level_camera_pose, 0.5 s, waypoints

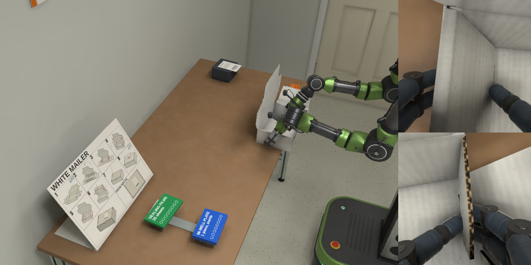R 422 1259 1676, -36 86 37, 54 -13 83, 0, tips 0 -8 143, 12 6 147, -12 5 145. L 330 1250 1480, -40 90 19, 43 0 90, 48, tips 0 34 146, 12 -31 147, -12 -31 147. Base. Camera 2063, 0 63 77, 100 0 0
R605815669464586537554487583000t500500500i500500500m500500500 L583812620460590519543500590048t500500500i500500500m500500500 B500500500

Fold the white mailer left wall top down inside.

R606816669464586537553487583000t500525485i500474485m500480490 L584814620456589510542511590036t500493499i500507500m500506499
